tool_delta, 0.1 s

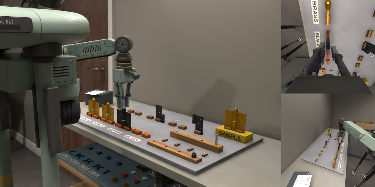R -65 300 1212, 0 100 0, 73 0 68, 19. Base. Camera 425, 0 21 98, 100 -2 0

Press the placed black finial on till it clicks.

R500500496500500500481
